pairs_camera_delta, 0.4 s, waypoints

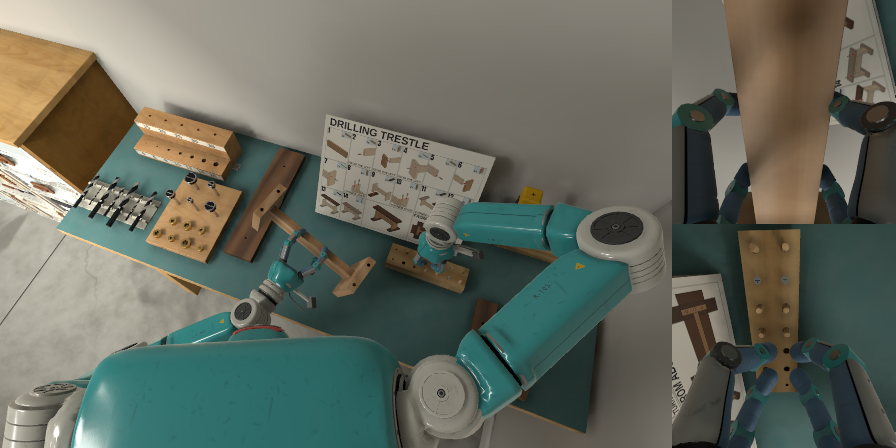R 233 86 955, 7 44 89, -93 36 -10, 19, tips 0 -17 123, 16 0 123, 0 16 123, -17 0 123. L -60 49 925, 59 -74 32, 38 61 70, 79, tips 0 48 123, 45 0 122, 0 -45 122, -48 0 122. Base. Camera 1025, -7 -44 -90

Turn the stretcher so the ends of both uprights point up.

R: position x=-4 y=+5 z=+3 rotation rx=+0.3 ry=-0.7 rz=-0.6 grip=+1 thumb thumb_x=+0 thumb_y=+0 thumb_z=+0 index index_x=+0 index_y=+0 index_z=+0 middle middle_x=+0 middle_y=+0 middle_z=+0 ring ring_x=+0 ring_y=+0 ring_z=+0 | L: position x=+1 y=+4 z=+4 rotation rx=-6.7 ry=+8.7 rz=-3.7 grip=-15 thumb thumb_x=+0 thumb_y=-40 thumb_z=-13 index index_x=-59 index_y=-8 index_z=-39 middle middle_x=+7 middle_y=+60 middle_z=-38 ring ring_x=+53 ring_y=-5 ring_z=-26 | base forward=+0 left=+0 turn_left=+0.0
